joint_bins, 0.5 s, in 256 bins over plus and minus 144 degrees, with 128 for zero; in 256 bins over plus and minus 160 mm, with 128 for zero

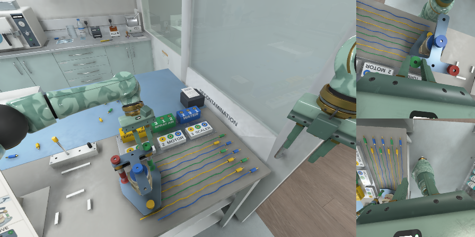R joints 131 67 -115 130 143 -108 144, 326 -282 319, -1 0 -100, -76 -65 1, 41. L joints 83 27 -90 75 144 -109 -69, 456 114 175, -39 -23 -89, -50 87 -1, 27. Torso joints 462. Base. Head 0 42. Camera 115 0 606, 74 0 -67, 0 -100 0

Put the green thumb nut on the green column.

128 128 128 128 128 128 128 95 128 128 128 128 128 128 128 98 128 128 128 128 128 128
